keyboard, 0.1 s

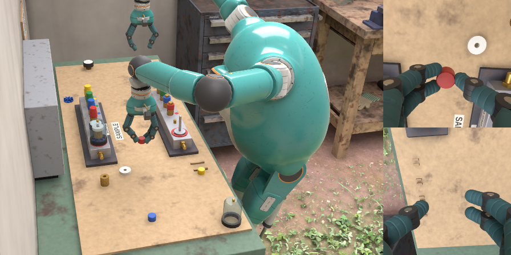R -158 772 1873, 0 100 0, -96 0 -27, 43, tips 0 -31 145, 12 29 147, -12 29 147. L -117 858 1343, 0 100 0, -96 0 -28, 14, tips 0 17 145, 12 -14 147, -12 -15 146. Base. Camera 973, 2 52 85, 100 -5 0

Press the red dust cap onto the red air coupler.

L> d8 r5 w24 x14
